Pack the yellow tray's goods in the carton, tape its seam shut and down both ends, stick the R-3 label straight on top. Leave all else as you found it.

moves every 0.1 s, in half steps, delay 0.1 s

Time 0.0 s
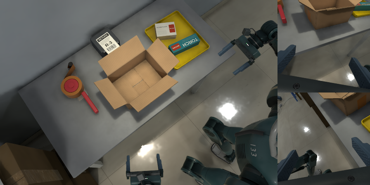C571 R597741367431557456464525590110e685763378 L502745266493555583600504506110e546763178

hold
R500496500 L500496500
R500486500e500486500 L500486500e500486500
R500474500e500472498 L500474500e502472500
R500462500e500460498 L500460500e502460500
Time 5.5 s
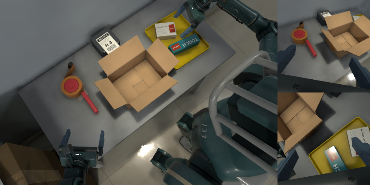C571 R543739417448583482483510598110e632717391 L450707285500555583600504498110e486725193

R478574587516506480500
R478574587516506482500
R479570581514504482500
R486544552511502489500
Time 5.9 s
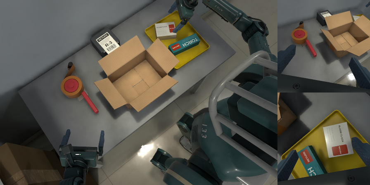C571 R539755434460591492487503599110e618719394 L450707285500555583600504498110e486725193

R492516519
R498500502
hold
R498506500500500500497
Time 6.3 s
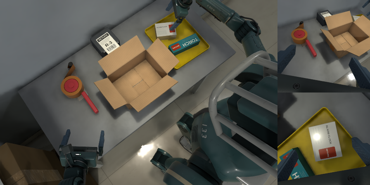C571 R537759439463593496487500599110e616719394 L451707285500555583600504498110e486725193

R496538500
R494574499
R494592499500500500497
R494586499
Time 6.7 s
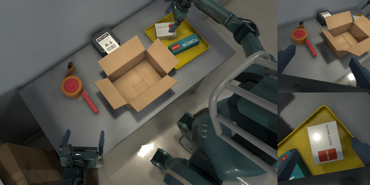C571 R537769438463593495487500599104e614723392 L450707285500555583600504498110e486725193

R494572499500500500497
R490556499
R490544499500502500497
R490538499
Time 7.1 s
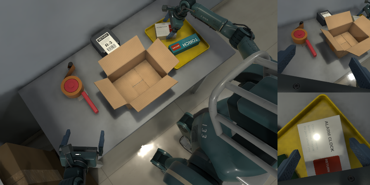C571 R535783438463593495487500599098e610727390 L450707285500555583600504498110e486725193

R494524501502500500497
hold
R500500500
R500500500500500500497
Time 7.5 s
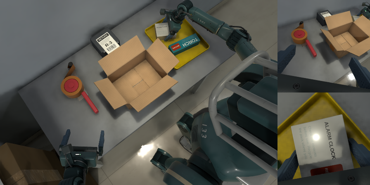C571 R534787438463593496487500599095e609728390 L450707285500555583600504498110e486725193

hold
R500498500500500500497
hold
R502500500500500500497
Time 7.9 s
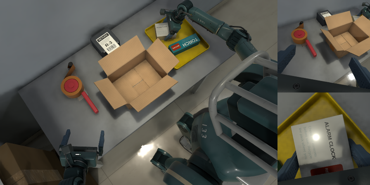C571 R534787438463593496487500599089e609728390 L450707285500555583600504498110e486725193

hold
R500502500500500500497
R500500500
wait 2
R500452500e507494505
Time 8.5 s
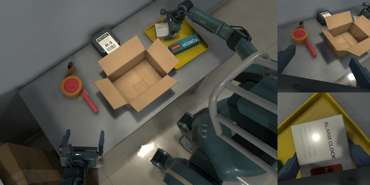C571 R534787438463593496487500599085e609728390 L450707285500555583600504498110e486725193

R500406500
R498376502
R500378498498500500500
R498382496
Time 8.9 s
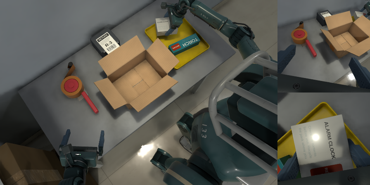C571 R534769438463593496487499599085e612722393 L450707285500555583600504498110e486725193

R497388492
R490402481500496500500
R482418468500494500500
R474440449500490500500e484494504
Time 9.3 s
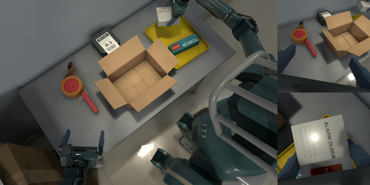C571 R532747435463593495486500599085e612716397 L450707285500555583600504498110e486725193

R466458433500486500500e482504498
R456478416500482502500e477514495
R449490403498482502500
R448500395498480500500
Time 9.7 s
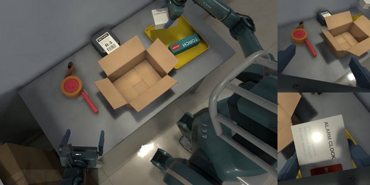C571 R525739421463593492476499597085e607718396 L450707285500555583600504498110e486725193

R446500393500478500500
R446502393500478500500
R446502393498480500500
R448504395498480500500
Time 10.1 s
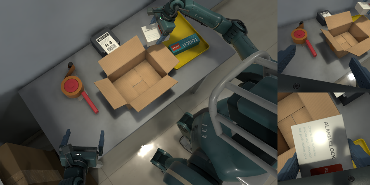C571 R514740398465593486462500592085e598721394 L450707285500555583600504498110e486725193

R448502393500478500500e439522477
R448502393500478500500
R446502395498480500500
R449508401498480500500
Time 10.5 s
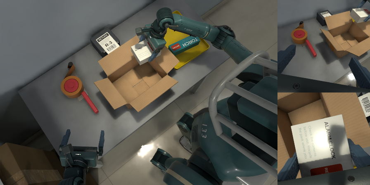C571 R503741376468593481448500585085e585725389 L450707285500555583600504498110e486725193

R456518410500482500500
R468546435500488502500
R482568464500494502500
R494556487
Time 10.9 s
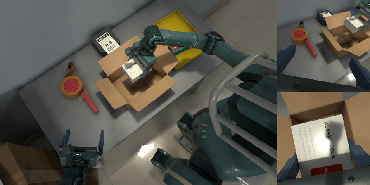C571 R494750359470593477439500579085e578729383 L450707285500555583600504498110e486725193

hold
hold
hold
hold
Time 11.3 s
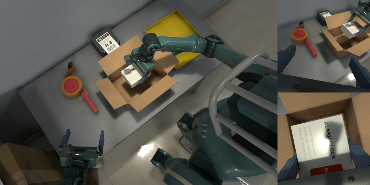C571 R494752359470593477439500579085e579730383 L450707285500555583600504498110e486725193

R500540500e509518489
R500582500e520532482
R502604500e524534479
R500598502e520528480
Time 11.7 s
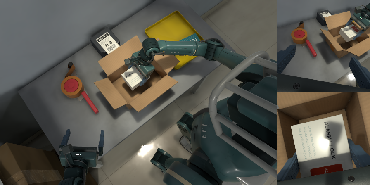C571 R494766359470593477439500579085e582735380 L450707285500555583600504498110e486725193

R500594502e516526480
R500586500e512522481
R500564500e506516485
R500540498
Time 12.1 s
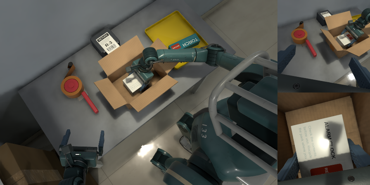C571 R494784359470593477439500579085e585739376 L450707285500555583600504498110e486725193

R500520500
R502512500500500500516
hold
hold
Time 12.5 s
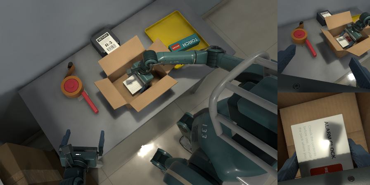C571 R494787359470593477439500579097e585740375 L450707285500555583600504498110e486725193

hold
hold
hold
R502460502
R502422504
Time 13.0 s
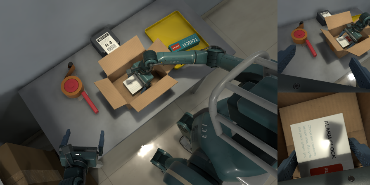C571 R494785359470593477439500579101e585739376 L450707285500555583600504498110e486725193

R504400504
R504398502
R505392506e480470520
R507390505500500500497e480470520
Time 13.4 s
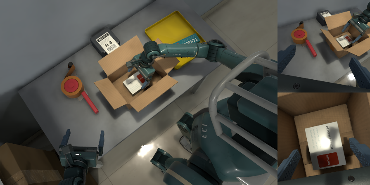C571 R495763360470593477439500579101e583733381 L450707285500555583600504498110e486725193

R515402512498500500500e493472523
R529420523496502502497e511476525
R544442535495502507500e541486526
R558460546493504509497e565492525
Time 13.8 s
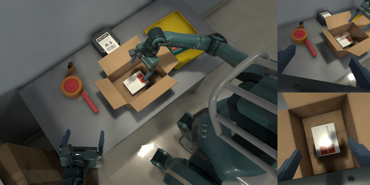C571 R501745365467591476440499580095e585729386 L450707285500555583600504498110e486725193

R569478559491506511500e591498522
R578490566489506513497e608498516
R582498569489506513500e618496511
R585500571491506513497e619488503
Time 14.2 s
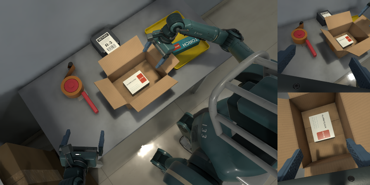C571 R516742378458586471443500582089e607728390 L450707285500555583600504498110e486725193

R585502571491508513500e616482495
R585506571491508513497e610478490
R585516571493506509500e599476485
R582524569497506506500e584476480
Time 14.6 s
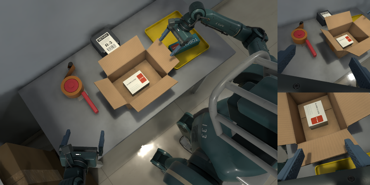C571 R536744394448580469448500585083e630724388 L450707285500555583600504498110e486725193

R580534569498506502500e572480478
R580542567498506500500e560486477
R580546567500506500500e548492476
R582548567502506500500
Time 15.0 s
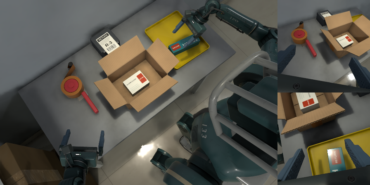C571 R553753408446578470452500588083e643720383 L450707285500555583600504498110e486725193

R582548567502506498500
R576546564500506498500
R549530541
R518512514
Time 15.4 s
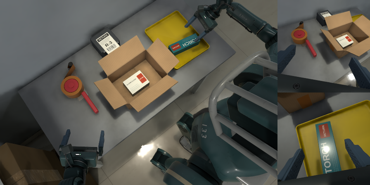C571 R566760419445578472455500589083e648720380 L451707285500555583600504498110e486725193

hold
hold
R489534495500500500497
R481570490500500500496
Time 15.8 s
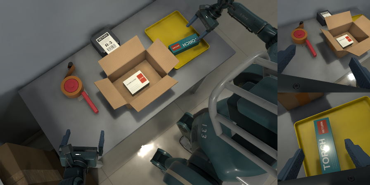C571 R565762419445579472454500589080e647721380 L451707285500555583600504498110e486725193

R477586489500500500497
R477578491
R481564490500500500497
R483550492e479528490
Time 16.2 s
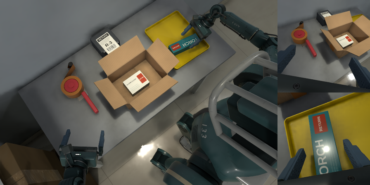C571 R561779416445579471454500589074e643728378 L450707285500555583600504498110e486725193

R485540492502500500497e481524490
R485534492
R489520495500500500497
hold
